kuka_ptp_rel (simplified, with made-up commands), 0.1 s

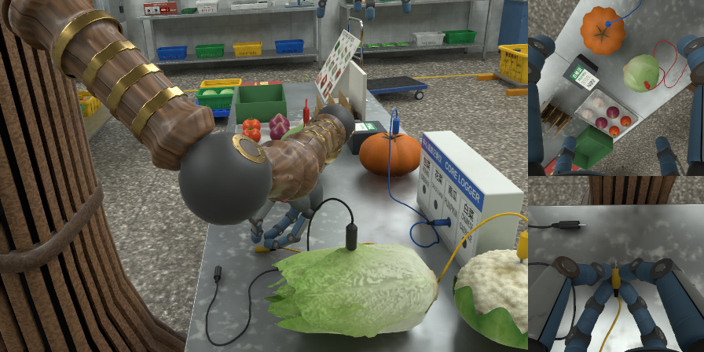R joints 36 54 -105 101 81 -96 24, 406 -46 43, -53 -3 -85, 56 74 -37, 21, tips 0 -21 177, 19 0 176, 0 19 176, -19 0 176. L joints 63 97 -80 102 99 -98 130, 664 385 457, 0 0 -100, 0 -100 0, 195, tips 0 110 179, 110 0 179, 0 -110 179, -110 0 179. Torso joints 442. Camera 478 -913 571, -7 91 -41, 100 5 -5

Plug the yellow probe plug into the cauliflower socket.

R: PTP_REL {A1 -0.01, A2 -0.27, A3 -0.35, A4 -0.47, A5 -0.35, A6 0.37, A7 -0.33}
R: GRIP(21.1)
